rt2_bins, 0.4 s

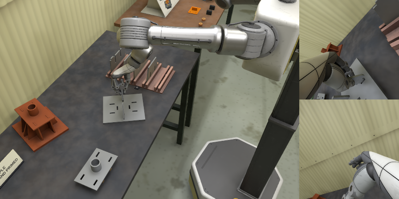R 655 -32 503, 13 88 -46, 99 -10 10, 104, tips 9 -10 133, 25 112 135, 7 113 135, -11 113 131. L 580 364 69, -22 29 -93, -79 -62 -1, 1, tips 17 -41 134, 26 -58 135, 8 -57 136, -11 -47 61. Camera -120 1122 1037, 41 -58 -71, -82 -58 0

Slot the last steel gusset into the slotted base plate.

0 128 128 128 128 128 128 0 128 128 128 128 128 128 128 128 128 128 128 128 128 129 123 128 128 128 255 128 128 128 128 128 128 128 128 128 128 128 128
